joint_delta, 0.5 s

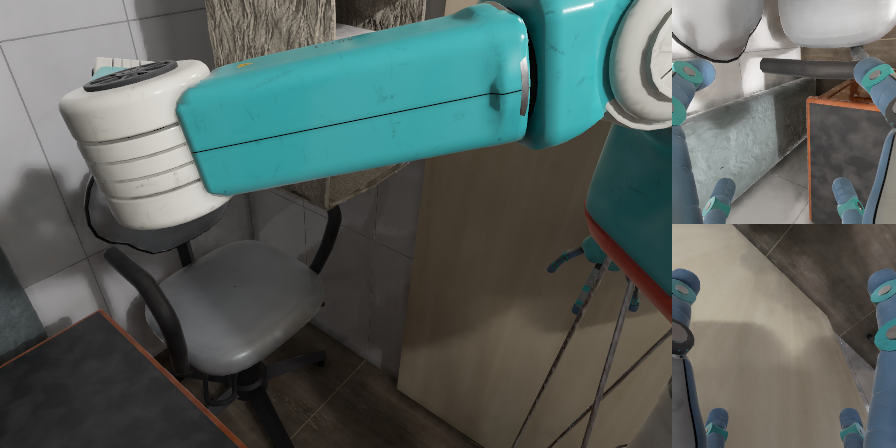R joints 8 -5 -41 89 -2 -95 0, 308 -35 863, 7 -1 -100, 73 69 5, 126, tips 0 -73 123, 72 0 123, 0 72 123, -72 0 123. L joints -10 79 4 77 71 -48 72, 392 759 1090, 50 28 -82, -2 -94 -34, 113, tips 0 64 123, 63 0 123, 0 -63 123, -63 0 123. Torso joints 652. Camera -268 496 1438, 82 -7 -57, -9 -100 0

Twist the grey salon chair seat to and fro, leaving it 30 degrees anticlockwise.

R501500500499500500500500i500500500r500500500 L521485507428532532407501t500500500i500500500m500500500r500500500
